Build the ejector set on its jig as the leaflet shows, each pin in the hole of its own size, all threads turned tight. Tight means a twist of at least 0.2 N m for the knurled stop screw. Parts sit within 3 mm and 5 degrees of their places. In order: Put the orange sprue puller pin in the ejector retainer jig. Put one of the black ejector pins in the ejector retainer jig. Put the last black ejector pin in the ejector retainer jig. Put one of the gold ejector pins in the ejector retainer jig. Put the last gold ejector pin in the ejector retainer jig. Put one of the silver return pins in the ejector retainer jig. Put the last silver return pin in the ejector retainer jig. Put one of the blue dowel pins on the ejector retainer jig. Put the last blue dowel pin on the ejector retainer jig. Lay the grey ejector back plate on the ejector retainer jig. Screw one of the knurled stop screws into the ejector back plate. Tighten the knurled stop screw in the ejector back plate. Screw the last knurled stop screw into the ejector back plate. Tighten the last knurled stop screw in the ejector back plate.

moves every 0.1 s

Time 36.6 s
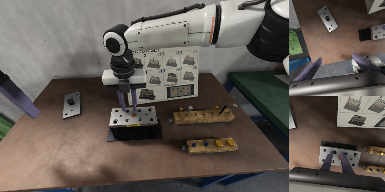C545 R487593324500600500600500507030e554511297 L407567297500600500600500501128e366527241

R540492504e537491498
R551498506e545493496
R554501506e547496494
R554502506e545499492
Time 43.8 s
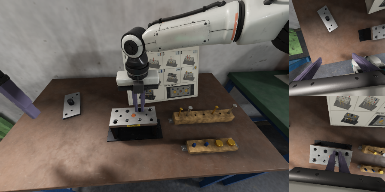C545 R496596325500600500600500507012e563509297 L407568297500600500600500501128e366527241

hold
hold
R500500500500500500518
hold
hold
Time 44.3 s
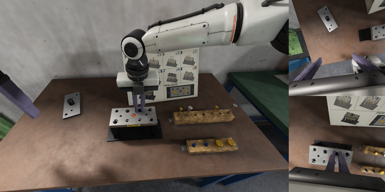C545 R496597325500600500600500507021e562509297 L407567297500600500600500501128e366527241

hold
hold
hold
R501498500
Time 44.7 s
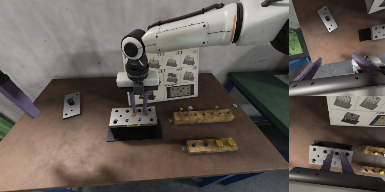C545 R496597325500600500600500507030e562509297 L407567297500600500600500501128e366527241

R506491501
R514485502
R529489504
R543497507e536496494
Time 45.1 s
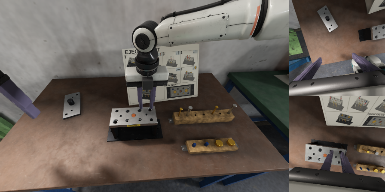C545 R503592326500600500600500507030e569507295 L407568297500600500600500501128e366527241

R550502509e540498492
R551504508e540502491
R550505508e538504489
R550505508e535505488
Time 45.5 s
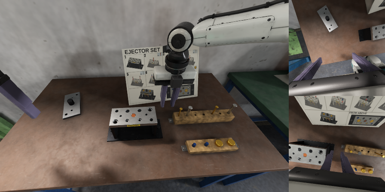C545 R525594330499600500600500507030e587507291 L407568297500600500600500501128e366527241

R544507507e530506489
R536510506e523507492
R525516504e514508496
R514520502
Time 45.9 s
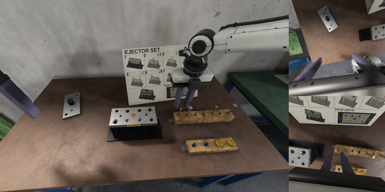C545 R542599332500600500600500507030e598510287 L407567297500600500600500501128e366527241

R506518501
R501513500
R500507500
hold
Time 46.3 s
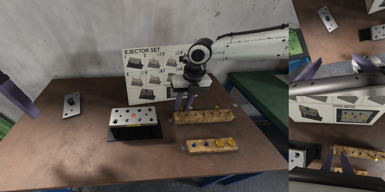C545 R542604332500600500600500507030e598513288 L407567297500600500600500501128e366527241

hold
hold
hold
R500500500500500500470
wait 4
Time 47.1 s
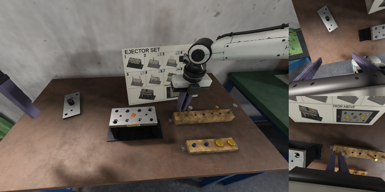C545 R542604332500600500600500507011e598513288 L407567297500600500600500501128e366527241

hold
hold
hold
R500492500
R500478500
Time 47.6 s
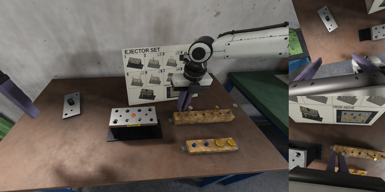C545 R542601332500600500600500507010e599512288 L407567297500600500600500501128e366527241

R499464500
R499453499e499479491
R494449498e495476491
R485450495e489478495
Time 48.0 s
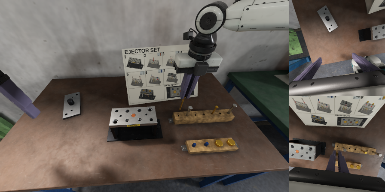C545 R540581332500600500600500507010e598504284 L407567297500600500600500501128e366527241

R473459491e482481499
R461472487e475484504
R454485484e470487507
R450494483e467490508
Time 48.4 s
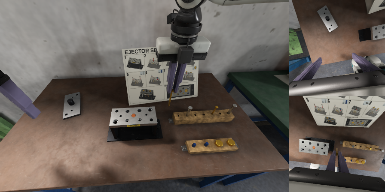C545 R523570326501600500600499507010e588497285 L407568297500600500600500501128e366527241

R449499483e465494508
R449501483e463495507
R449500482e461496505
R449500482e460497504
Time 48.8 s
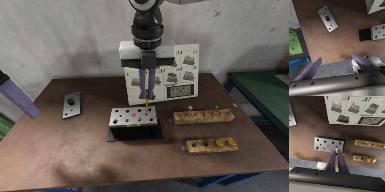C545 R500570318501600500600499507010e571494288 L407567297500600500600500501128e366527241

R453502484e462499503
R460504487e468502501
R472507491e477504501
R485509495
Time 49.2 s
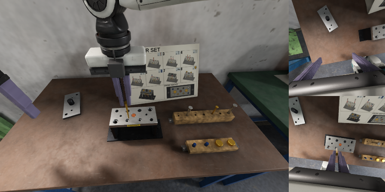C545 R486572313501600500600499507010e556495289 L407567297500600500600500501128e366527241

R494508498
hold
hold
hold
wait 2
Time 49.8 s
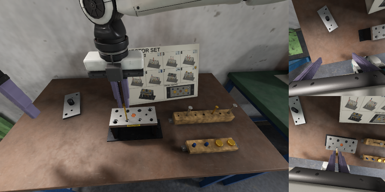C545 R484574312500600500600500507010e555496290 L407567297500600500600500501128e366527241

R501506501
R501514501
R500523500
R500530500
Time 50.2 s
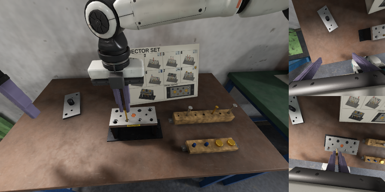C545 R484580312500600500600500507010e555498291 L407567297500600500600500501128e366527241

R500535500e496512506
R500537500e495512506
R500528500
R501517500
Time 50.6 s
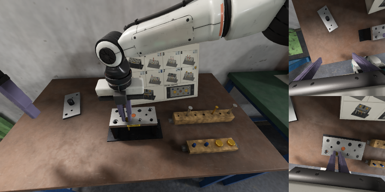C545 R484595313500600500600500507010e553504294 L407568297500600500600500501128e366527241

R501508499
hold
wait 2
R500500500500500500520
hold
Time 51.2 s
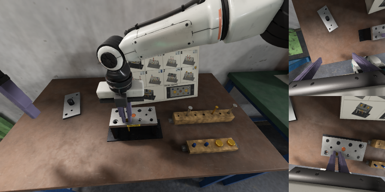C545 R484597312500600500600500507010e553504294 L407568297500600500600500501128e366527241

hold
hold
hold
hold
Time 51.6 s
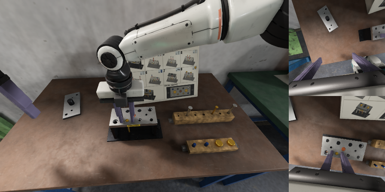C545 R484597312500600500600500507030e553504294 L407568297500600500600500501128e366527241

R503495500
R509487502
R521485505
R536492508e532493497
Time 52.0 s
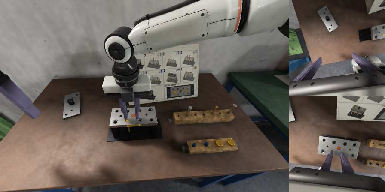C545 R491592314500600500600500507030e558502294 L407568297500600500600500501128e366527241

R546498511e539495496
R549500511e541499496
R549501511e540500494
R550502511e539502492
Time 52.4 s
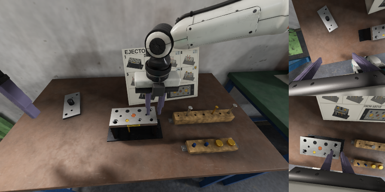C545 R510592318499600500600501507030e576501291 L407567297500600500600500501128e366527241

R550502511e538503490
R550502511e536504489
R549502511e534506488
R549502511e533507486
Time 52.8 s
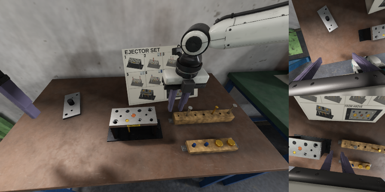C545 R532593323499600500600501507030e594503286 L407568297500600500600500501128e366527241

R549502511e531507485
R549502511e529509485
R550502511e526508484
R549502512e526514485
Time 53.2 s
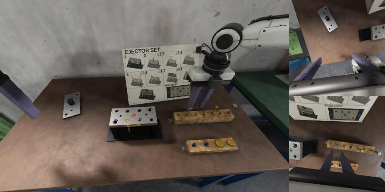C545 R556594329499600500600501507030e607507279 L407567297500600500600500501128e366527241

R549502511e526519486
R550503511e522516486
R546504511500500499500e516511488
R539507509e511508491
